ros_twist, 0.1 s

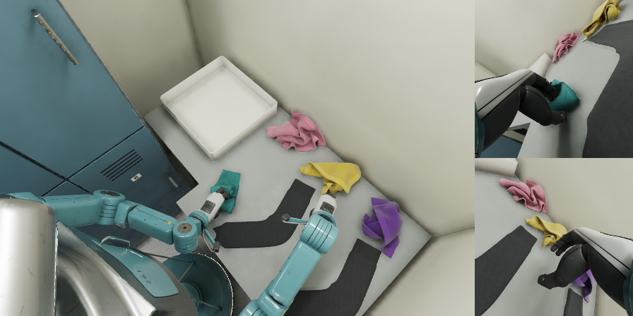R 541 -298 903, 0 0 -100, 100 0 0, 60, tips 15 9 124, 21 84 125, 4 84 125. L 410 -10 824, 29 5 -96, -94 -17 -30, 36, tips 15 -21 125, 21 -72 125, 4 -72 125. Base. Camera 266 -257 1744, 31 30 -90, 57 -82 -7

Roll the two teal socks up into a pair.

right_twist: {linear: {x: 0.000, y: 0.000, z: 0.000}, angular: {x: 0.00, y: 0.00, z: 0.00}}
right_gripper: {position: 0.059}
right_thumb: {thumb_x: 0.000, thumb_y: 0.000, thumb_z: 0.000}
right_index: {index_x: 0.000, index_y: 0.000, index_z: 0.000}
right_middle: {middle_x: 0.000, middle_y: 0.000, middle_z: 0.000}
left_twist: {linear: {x: 0.000, y: 0.000, z: 0.000}, angular: {x: 0.00, y: 0.00, z: 0.00}}
left_gripper: {position: 0.032}
left_thumb: {thumb_x: 0.001, thumb_y: -0.029, thumb_z: 0.000}
left_index: {index_x: 0.007, index_y: 0.028, index_z: 0.000}
left_middle: {middle_x: -0.005, middle_y: 0.025, middle_z: -0.001}
cmd_vel: {linear: {x: 0.000, y: 0.000}, angular: {z: 0.00}}
